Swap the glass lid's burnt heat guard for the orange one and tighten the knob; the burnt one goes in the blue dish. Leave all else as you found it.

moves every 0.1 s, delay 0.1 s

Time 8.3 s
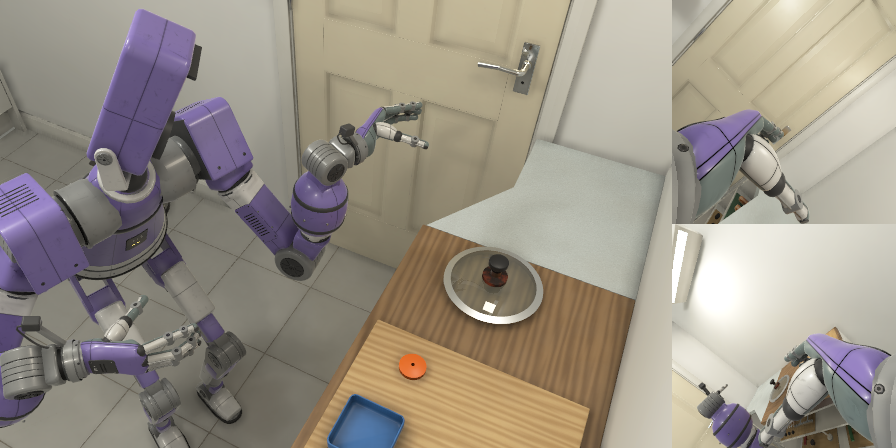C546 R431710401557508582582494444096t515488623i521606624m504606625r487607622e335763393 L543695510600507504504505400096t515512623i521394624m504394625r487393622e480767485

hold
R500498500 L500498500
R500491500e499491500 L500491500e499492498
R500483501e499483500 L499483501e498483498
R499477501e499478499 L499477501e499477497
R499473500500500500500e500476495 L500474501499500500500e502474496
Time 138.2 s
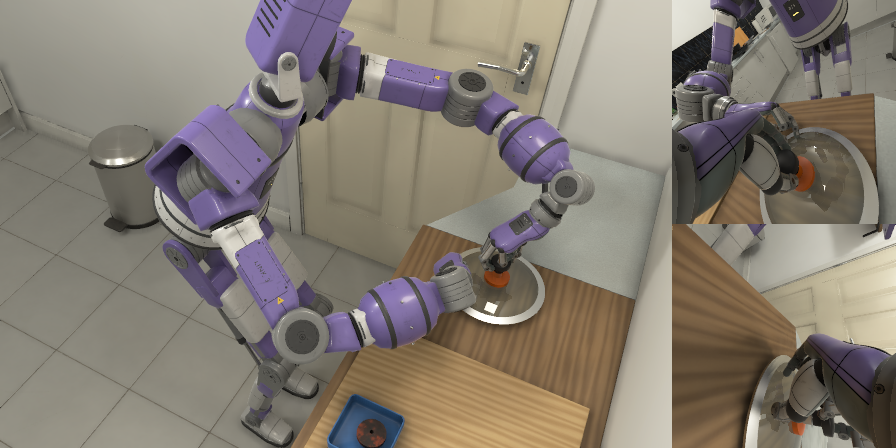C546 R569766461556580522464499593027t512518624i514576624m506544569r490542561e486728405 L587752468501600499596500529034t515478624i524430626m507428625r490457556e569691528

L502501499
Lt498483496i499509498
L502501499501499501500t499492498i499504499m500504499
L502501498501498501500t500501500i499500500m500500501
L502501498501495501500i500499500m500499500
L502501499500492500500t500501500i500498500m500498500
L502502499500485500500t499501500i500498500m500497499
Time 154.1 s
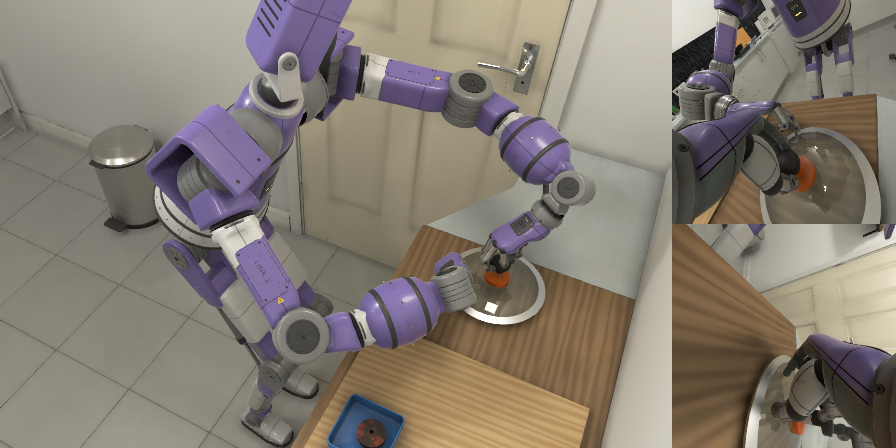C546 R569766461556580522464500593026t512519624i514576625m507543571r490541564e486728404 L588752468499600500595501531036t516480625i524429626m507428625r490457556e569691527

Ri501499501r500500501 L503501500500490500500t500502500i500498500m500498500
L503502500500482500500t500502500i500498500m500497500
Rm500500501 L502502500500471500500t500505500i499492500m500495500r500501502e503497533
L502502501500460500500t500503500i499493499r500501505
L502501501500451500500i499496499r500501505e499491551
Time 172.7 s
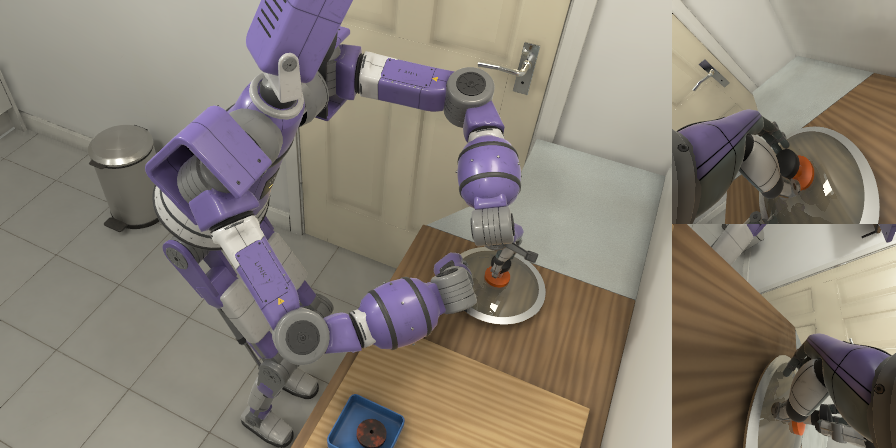C546 R569766461556580522464499593026t511518624i514576625m506543573r490541565e486728405 L588753468500600500448500415049t515485624i524421626m507422626r490460566e567683516

hold
hold
Lt500495500i500505500m500505500
Lm500506500
Lt500495500i500505500
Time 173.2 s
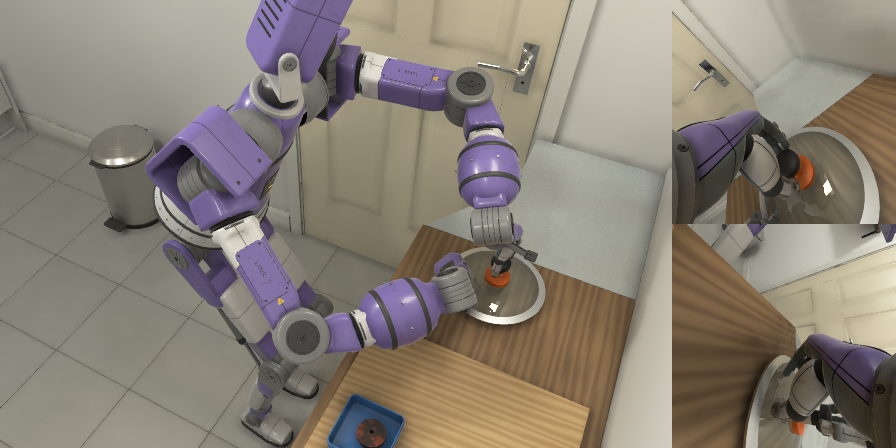C546 R569766461556580522464499593026t511518624i514576625m506543573r490541565e486728405 L588753468500600500448500415044t515483624i524424626m507424626r490460566e567683517

Lt500496500i500506500m500506500
Lt500496500i500506500m500506500
Lt500501500i500506500m500501500
Lt500492499i499504499m499505498
L501502499t501481496i498508498m499509496r500500497
Lt502470491i498513496m499514494
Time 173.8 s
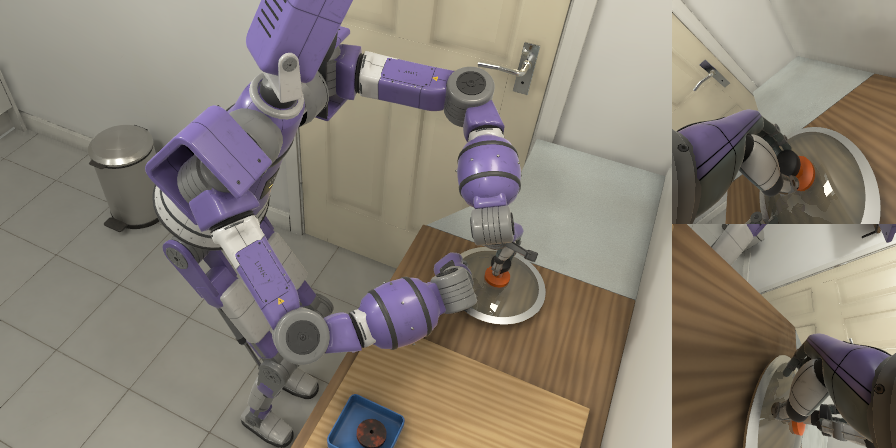C546 R569766461556580522464499593026t511518624i514576625m506543573r490541565e486728405 L588753468500600500448500415036t515480624i524430626m506429626r490460566e567683517

Lr500500497
L501501499500506500500t503471492i498515496m500516495r500500497
L502501500500520500500
L502501500500534500500t502472492i498516496r500500497
L502502500500544501500r500500497e506486528
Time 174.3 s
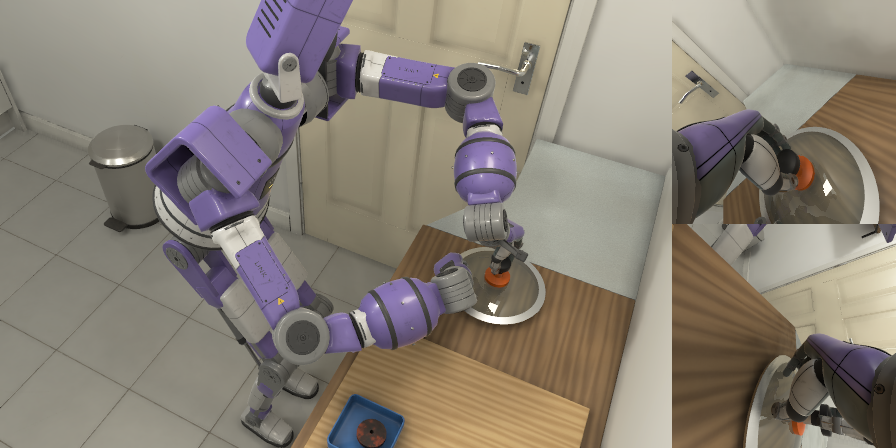C546 R569766461556580522464499593026t511518624i514576625m506543573r490541565e486728405 L588753468500600500431500427033t515478624i524430625m506429626r490460561e568682519

L502502499500549501500
L501502500500553500500i498515496r500499497e505487541
R502513500 L501502500500553500500
L501502500500552501500e500491544
L501502500500552501500t502471491r500499499
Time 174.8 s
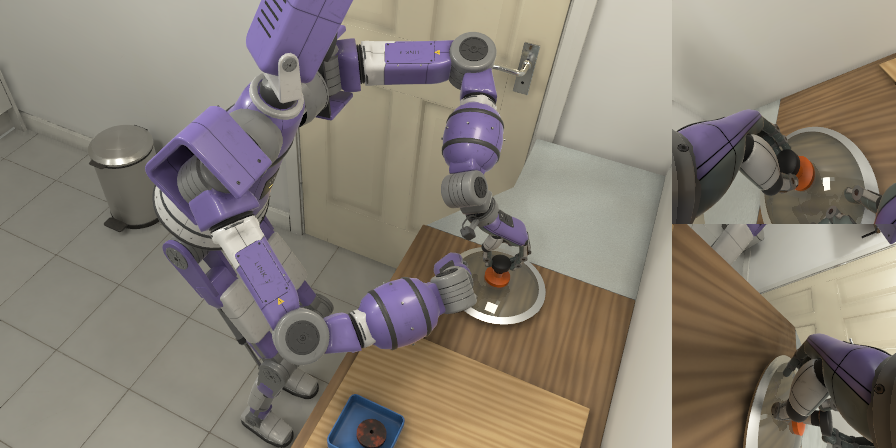C546 R569766461556580522464499593026t511518624i514576625m506543573r490541565e486729405 L588753468500600501401500511033t515478624i524430625m506430626r490459557e570676538

R502512500 L501502500499553501500e496493540
L501502500499548501500
L501502500499536501500
L502502500500527501500e497498512
L501502500500522501500e498501508
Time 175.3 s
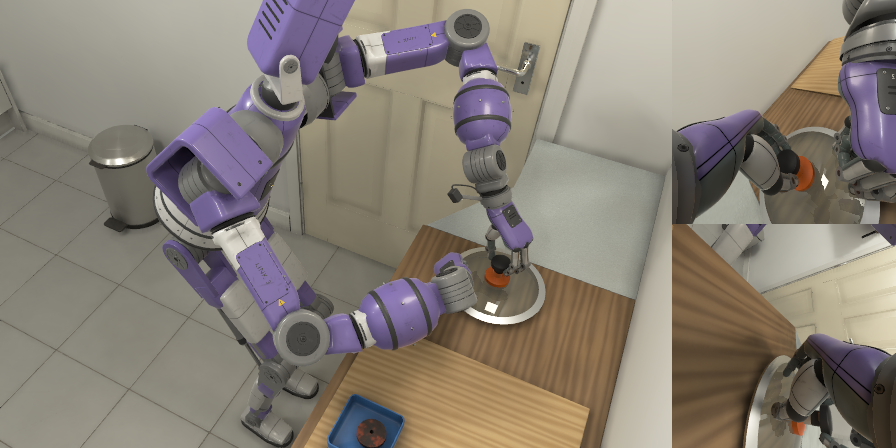C546 R569766461556580522464499593026t511518624i514576625m506543573r490541565e486729404 L588753468500600500440500580033t516478624i524430626m506430626r490458556e568672554

L501502500500522500500e499503506
L501502500500523500500e500506504
R502513500 L501502500500523501500e500508504
L501502500500522501500
R502512500 L501502500500523501500t498471491m500514495r500499500
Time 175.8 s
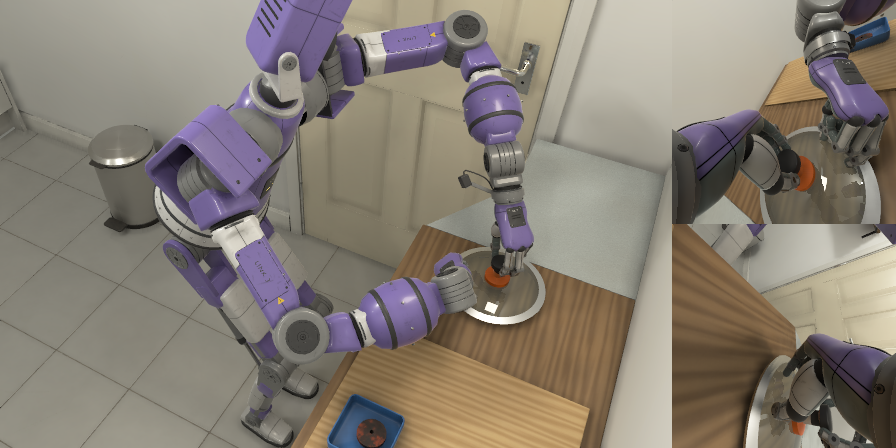C546 R569766461556580522464499593026t511518624i514576625m506543573r490541565e486728405 L588753468500600500477500597033t518478624i523430626m506431626r490458556e568674557

L501502500500523500500
L500502500500524500500t496471491m500513495
L500502500500524500500
L501502501500521501500
L501502501500516501500t494471491
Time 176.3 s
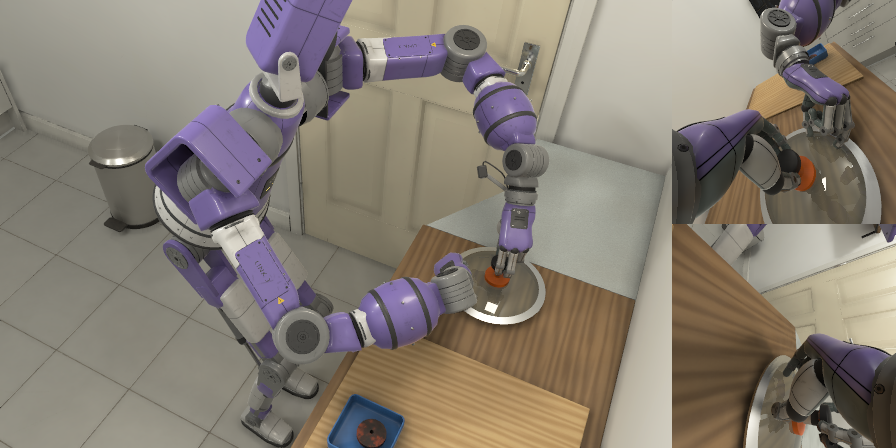C546 R569766461556580522464499593026t511518624i514576625m506543573r490541565e486728405 L588753468500600500518500598033t519478624i523430626m505431625r490457556e568682556

L500502500500511500500
L500502500500509500500
L501502500500509500500t492472491
L501502500501509500500
L501502501501509500500t490472491
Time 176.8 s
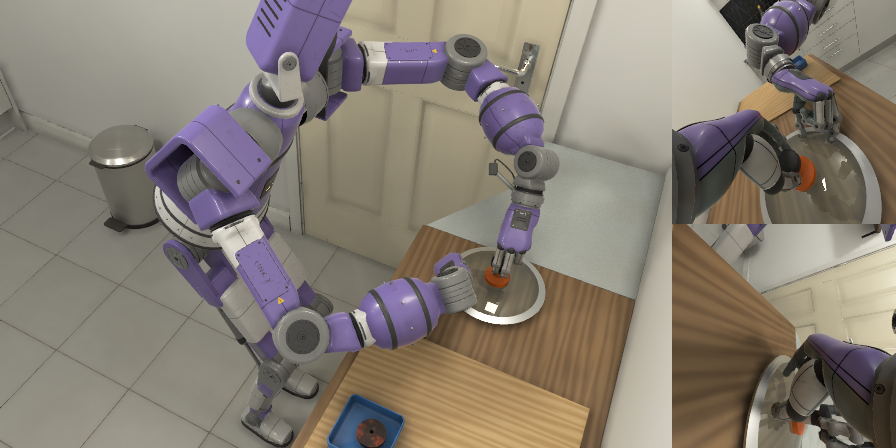C546 R569766461556580522464499593026t511518624i514576625m506543573r490541565e486728405 L588753468500600500535500594033t520478624i523430626m505431625r490457556e569686553

L501502501500509500500
L501502501500508500500
L501501500500497500500t489472491i500515496
hold
L502501500
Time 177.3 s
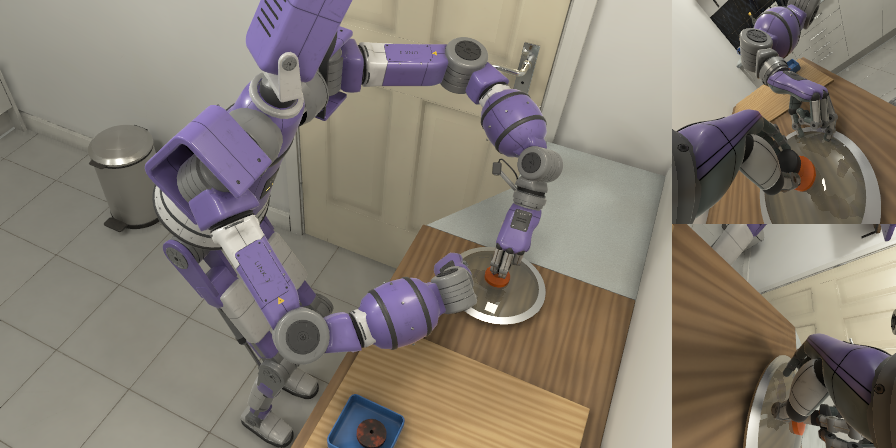C546 R569766461556580522464499593026t511518624i514576625m506543573r490541565e486728405 L588753468500600500538500593033t518478624i524430626m505431625r490457556e569687552

hold
Lt490472490
Rt504499501i502500501 Lt494486496i499507498m501507498
Rt504496501i502504501m500501501 Lt500499500i499500500m500501500
Rt503492501i501507501r500500501 Lt500501500i500499500m500499500
Rt503491500i501508500 Lt500501500i500499500m500498500
Rt504492500i502509501m500500501 Lt499501500i500498500m500498500
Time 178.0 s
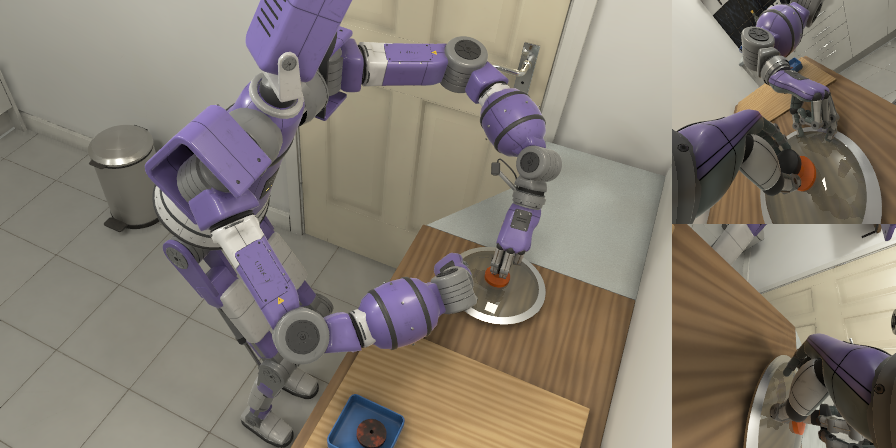C546 R569766460556580522464499593032t513514625i514577625m506543573r490541566e486728405 L588753467500600500538500592036t519480625i524428626m505430626r490457556e569686552

Ri502510501 Lt499502500i500497500m500497500
Rt503497500i503510501 Lt498507500i500491500m500492500r500501504
Ri503510501 Lt498512500i500488500m501487500r500502506
Ri503503500 Lt498514500i500486500m501485500r500503507
Rt502506500i501496500 Lt498509500r500501505
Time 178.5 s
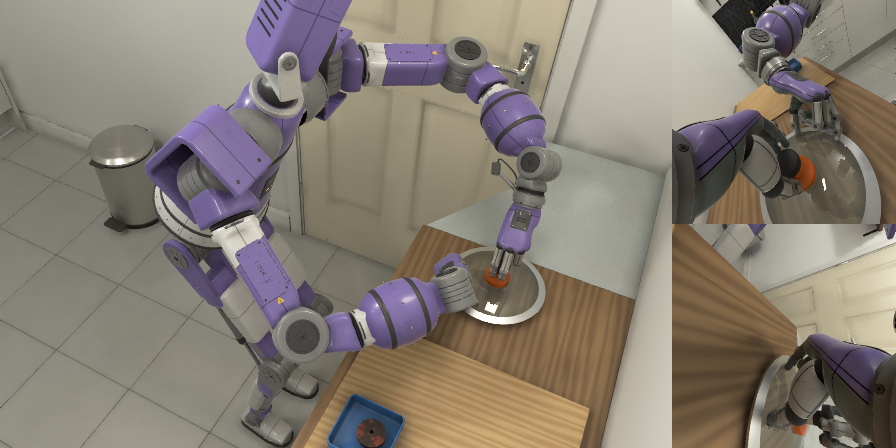C546 R569767461556580521465500594045t513506624i515590625m506543574r490541566e486728405 L588753468500600500539500592056t517489625i524418626m506419626r490459560e569687552

Rt502512500i501489500m500500497r500500498 Li499495500r500501504
Rt502517500i501483500r500500497
Rm500500497 Lr500500502
Rm500500497r500500497
R502504500i502485500m500500497r500500497 L501493501
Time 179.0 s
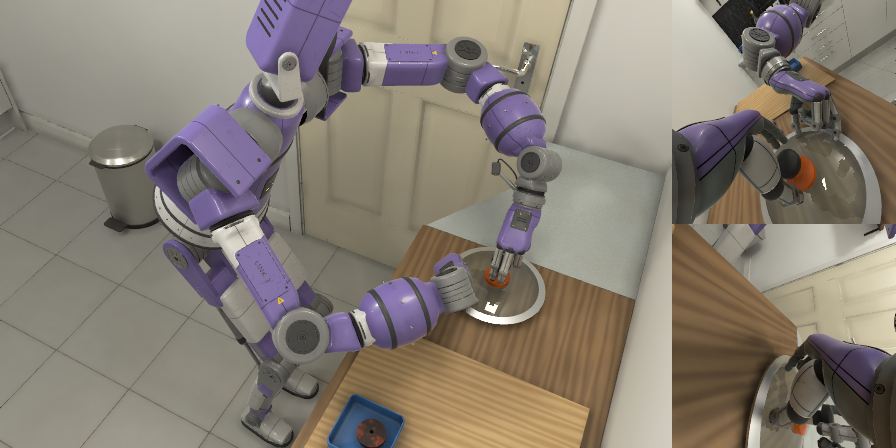C546 R569767460556580521465500594039t511511624i513587625m506543571r490541563e486728405 L588753468500600500539500592070t515496625i523410626m506411626r490460566e569687552

R502496500 L500480502
R499485499t504506500i502490500m500500497r500500497 L497471507498500498500
R494473498t502498500i501499500m500500497 L491468515494499494500e493482532
R486467496t501490500i500508500m500500506r500500506 L486471523490498490500
R480470495t500489500i500510500m500500506r500499506 L482477527488498489500
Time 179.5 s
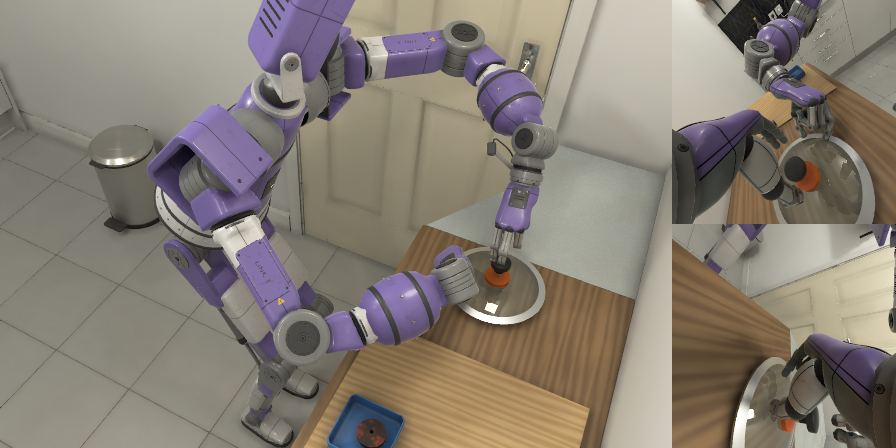C546 R567759460555581521464500593025t515519624i516575625m506543567r490541559e486726403 L586740472507600494538503593070t515496625i523410626m506411626r490460566e567681560

R475472492m500500506r500500506 L481480530487498488500
R472475492i500504500m500501503 L481480530487498488500
R473477492 L481481529487499488500
R475479492m500500501 L481481529487498488500
R480483494 L484484525489498490500
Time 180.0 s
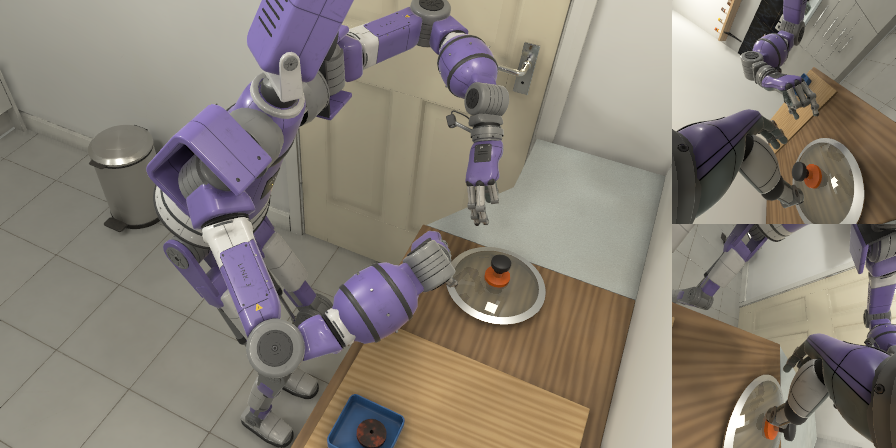C546 R554744456555581521465500593039t515510624i515584625m506544575r490540566e477721393 L577729487530591471536517592070t515496625i523410626m506411626r490460566e553680589

R485487495 L487488519492499493500
R490492497 L492493512495500496500
hold
hold
hold
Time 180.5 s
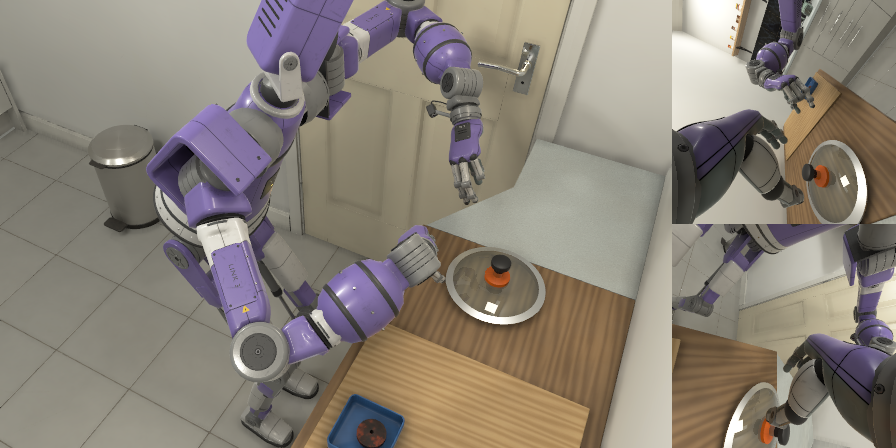C546 R548739454555581521464500593040t515509624i515584625m506543575r490540566e471718389 L572723494539584462537523590070t515496625i523410626m506411626r490460566e539681602

hold
L500500500
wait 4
L499500500
hold
L499499500
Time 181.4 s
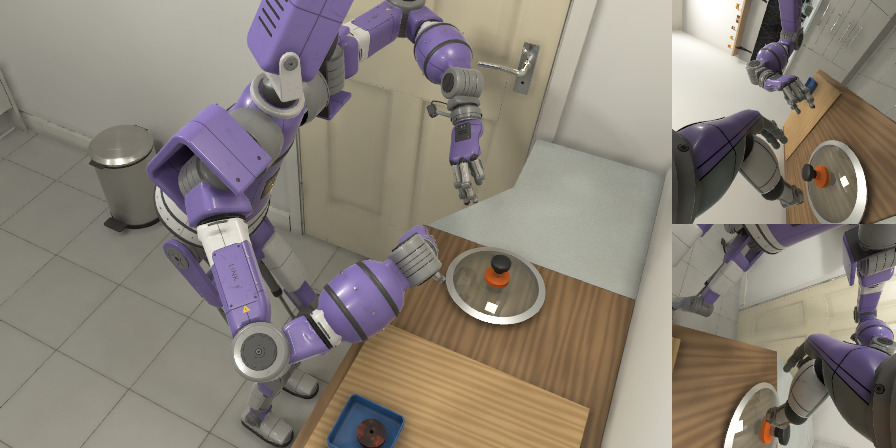C546 R548739454555581521464500593040t515509624i515584625m506543575r490540566e472718389 L572724493539584462537523590070t515496625i523410626m506411626r490460566e539681601

hold
hold
hold
hold
hold
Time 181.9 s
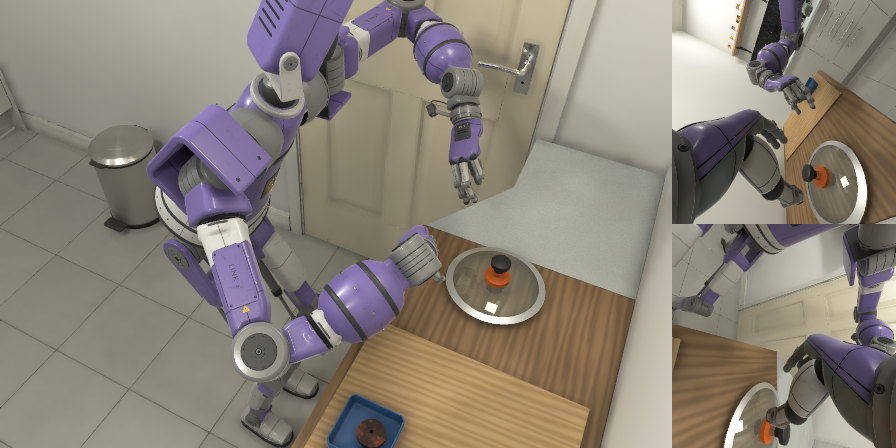C546 R548739454555581521464500593040t515509624i515584625m506543575r490540566e472718389 L572723493539584462537523590070t515496625i523410626m506411626r490460566e539681601

hold
hold
hold
hold
hold
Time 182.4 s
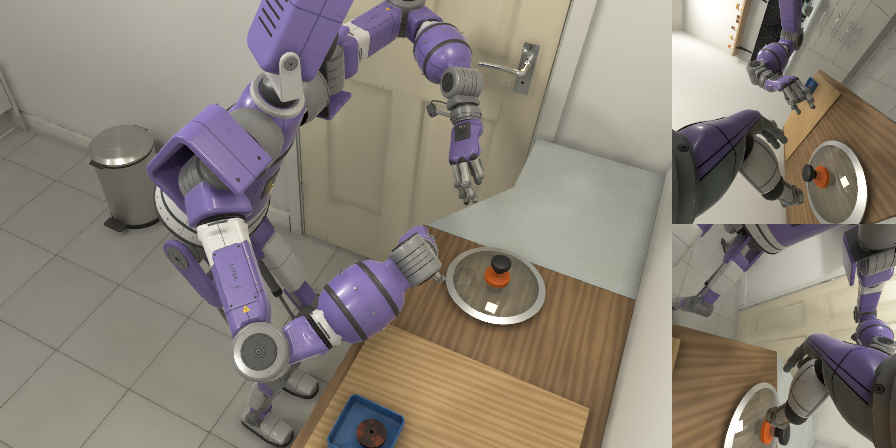C546 R548739454555581521464500593040t515509624i515584625m506543575r490540566e472718389 L572723493539584462537523590070t515496625i523410626m506411626r490460566e539681601

done
